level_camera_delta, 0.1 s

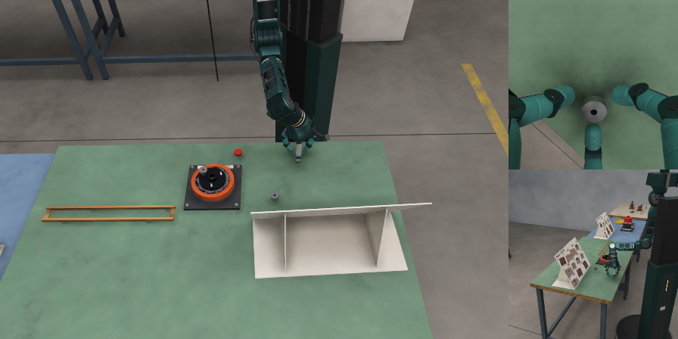R 110 1036 927, 0 100 0, -91 0 -41, 43, tips 0 -29 152, 26 15 152, -26 15 152. Base. Camera 1859, -3 77 64, 100 4 0

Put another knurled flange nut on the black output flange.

R499504500500500500501t500500500i501500500m500500500 B500500500
